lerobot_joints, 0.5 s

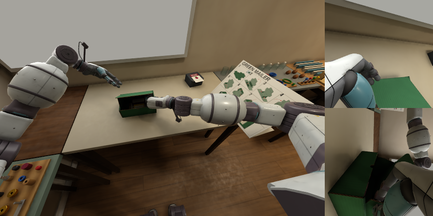R joints 73 52 -81 121 -2 -25 1, 681 -34 115, 88 10 -45, -4 99 14, 0, tips 21 39 151, 29 56 152, 7 61 153. L joints 73 42 -41 85 88 -85 57, 759 172 203, -45 -70 -56, -79 2 61, 80, tips 21 -7 153, 30 -108 155, 6 -108 155. Torso joints 504. Base. Head -10 50. Camera 175 -13 618, 63 -11 -77, -17 -98 0
{"right_j1.pos": 73.4, "right_j2.pos": 52.5, "right_j3.pos": -80.5, "right_j4.pos": 121.5, "right_j5.pos": -2.1, "right_j6.pos": -25.5, "right_j7.pos": 1.5, "right_grip.pos": 0, "right_thumb_x.pos": 20.7, "right_thumb_y.pos": 39.4, "right_thumb_z.pos": 151.5, "right_index_x.pos": 29.2, "right_index_y.pos": 55.8, "right_index_z.pos": 152.5, "right_middle_x.pos": 6.6, "right_middle_y.pos": 60.8, "right_middle_z.pos": 152.6, "left_j1.pos": 73.3, "left_j2.pos": 41.6, "left_j3.pos": -40.7, "left_j4.pos": 85.5, "left_j5.pos": 87.5, "left_j6.pos": -84.7, "left_j7.pos": 57.2, "left_grip.pos": 68, "left_thumb_x.pos": 21.5, "left_thumb_y.pos": -7.3, "left_thumb_z.pos": 153.5, "left_index_x.pos": 29.7, "left_index_y.pos": -108.4, "left_index_z.pos": 155.0, "left_middle_x.pos": 6.2, "left_middle_y.pos": -107.8, "left_middle_z.pos": 154.6, "t1.pos": 503.5, "forward.pos": 0.0, "left.pos": 0.0, "turn_left.pos": 0.0, "pan.pos": -10.0, "tilt.pos": 50.1}

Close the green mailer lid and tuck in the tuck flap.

{"right_j1.pos": 74.3, "right_j2.pos": 52.6, "right_j3.pos": -81.6, "right_j4.pos": 121.4, "right_j5.pos": -2.6, "right_j6.pos": -25.4, "right_j7.pos": 2.5, "right_grip.pos": 0, "right_thumb_x.pos": 29.0, "right_thumb_y.pos": 56.5, "right_thumb_z.pos": 146.5, "right_index_x.pos": 28.3, "right_index_y.pos": 37.5, "right_index_z.pos": 142.9, "right_middle_x.pos": 5.6, "right_middle_y.pos": 60.8, "right_middle_z.pos": 152.6, "left_j1.pos": 73.3, "left_j2.pos": 32.1, "left_j3.pos": -44.6, "left_j4.pos": 77.9, "left_j5.pos": 83.5, "left_j6.pos": -79.0, "left_j7.pos": 63.0, "left_grip.pos": 68, "left_thumb_x.pos": 21.4, "left_thumb_y.pos": -6.8, "left_thumb_z.pos": 153.3, "left_index_x.pos": 29.6, "left_index_y.pos": -107.9, "left_index_z.pos": 155.0, "left_middle_x.pos": 6.2, "left_middle_y.pos": -107.2, "left_middle_z.pos": 154.7, "t1.pos": 503.5, "forward.pos": 0.1, "left.pos": -0.1, "turn_left.pos": 0.0, "pan.pos": -10.0, "tilt.pos": 50.1}
